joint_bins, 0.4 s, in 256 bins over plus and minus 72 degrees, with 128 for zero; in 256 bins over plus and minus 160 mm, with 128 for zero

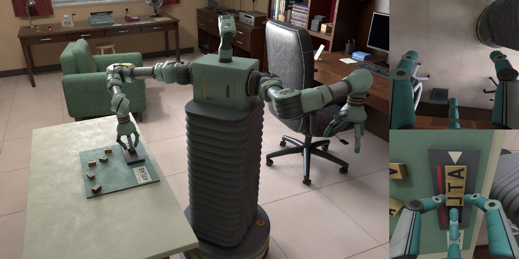R joints 78 78 -94 125 -125 94 89, 330 -375 49, -7 5 -100, -34 94 7, 30, tips 0 -26 146, 23 15 146, -14 8 142. L joints 100 24 72 114 -62 -122 -9, 164 588 250, 0 0 -100, 0 -100 0, 142, tips 0 82 147, 71 -41 147, -71 -41 147. Torso joints 349. Base. Camera 1472 645 927, -77 -44 -47, -48 88 -3

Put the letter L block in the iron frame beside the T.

126 128 127 134 119 127 135 30 128 127 129 130 129 129 125 130 130 128 128 128 128 128 128 128 255 128 128 128 128 128 128 128 128 128 128 128 128 128
